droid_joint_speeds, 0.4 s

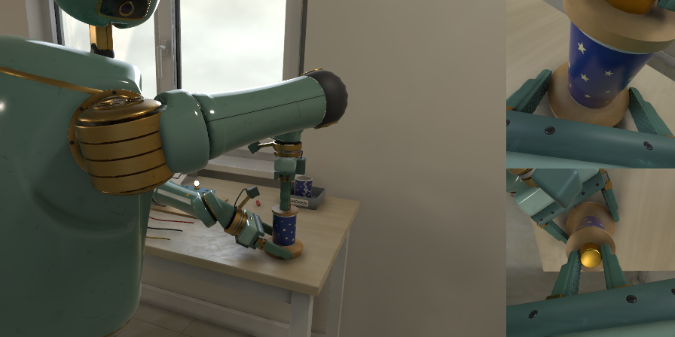R joints 114 -1 -110 74 130 -88 136, 535 46 132, 2 -1 -100, 63 78 0, 27. L joints 45 32 -72 113 3 -65 -96, 533 47 18, 81 -34 -48, -39 -92 0, 98. Torso joints 213. Base. Camera 8 -725 477, 47 84 -27, 88 -48 3

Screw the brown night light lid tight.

[-0.26, 0.07, 0.37, 0.01, -0.22, -0.36, -1.81, 0.64, 0.00, 0.00, 0.00, 0.00, 0.00, 0.00, 0.00, 0.20, 0.000, 0.000, 0.000, 0.000]
